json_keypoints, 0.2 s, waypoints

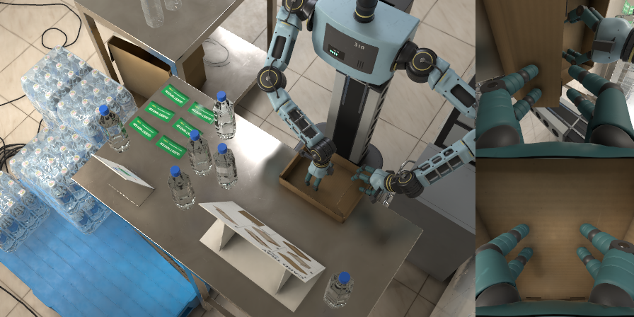R 400 96 17, 0 0 -100, -100 1 0, 64, tips 19 -40 131, 19 40 131, -19 40 131, -19 -40 131. L 364 242 110, -2 -71 -71, -1 -71 71, 38, tips 19 25 131, 19 -29 131, -19 -27 131, -19 25 131. Base. Camera 1236 438 1840, -35 -31 -88, -59 81 -5
{"right": {"points": [400.4, 95.7, 137.0, 442.4, 95.3, 17.0, 358.4, 96.4, 16.9], "thumb": [18.5, -40.2, 131.0], "index": [18.6, 40.0, 130.9], "middle": [-18.6, 39.9, 131.1], "ring": [-18.6, -40.3, 131.1]}, "left": {"points": [366.0, 327.3, 194.7, 363.2, 221.8, 130.7, 363.9, 262.7, 89.6], "thumb": [18.6, 25.0, 131.3], "index": [18.6, -29.2, 131.0], "middle": [-18.6, -27.1, 130.8], "ring": [-18.6, 25.1, 131.4]}, "base": [0.0, 0.0, 0.000]}

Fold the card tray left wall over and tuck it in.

{"right": {"points": [400.1, 95.9, 127.4, 442.1, 94.8, 7.4, 358.0, 96.2, 7.4], "thumb": [18.5, -40.0, 131.2], "index": [18.6, 41.0, 131.2], "middle": [-18.6, 39.1, 132.1], "ring": [-18.6, -39.5, 132.0]}, "left": {"points": [367.6, 322.9, 188.8, 364.0, 222.8, 118.6, 364.8, 256.8, 86.0], "thumb": [18.5, 19.4, 131.3], "index": [18.6, -21.6, 131.0], "middle": [-18.6, -22.1, 130.8], "ring": [-18.6, 19.6, 131.4]}, "base": [0.0, -0.1, 0.000]}
